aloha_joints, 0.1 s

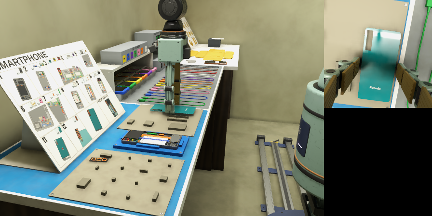R joints -1 34 131 1 15 -1, 596 10 835, -1 1 -100, 1 -100 -1, 83. Torso joints 78. Camera 363 976 1181, 26 -90 -35, -96 -27 -1
[-0.013, 0.599, 2.284, 0.026, 0.264, -0.022, 0.47, 0.078]

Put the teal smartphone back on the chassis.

[-0.015, 0.599, 2.283, 0.014, 0.264, -0.009, 0.47, 0.078]
